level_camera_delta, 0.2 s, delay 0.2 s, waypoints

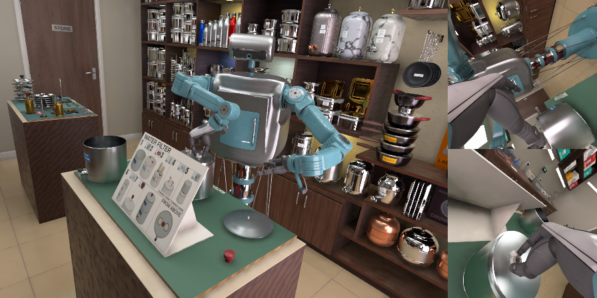R -77 422 1110, -4 99 12, -99 -6 15, 13, tips 15 22 125, 16 54 125, 7 45 62. L 186 437 1035, -87 37 31, -35 -3 -94, 71, tips 16 12 123, 15 -105 124, 6 -44 74. Base. Camera 632, 2 34 94, 100 -7 0

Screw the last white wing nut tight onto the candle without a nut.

R500502500500500500488t500508499i501493498m500499501 L499501500500500500499t499500500i500499500m500500500 B500500500
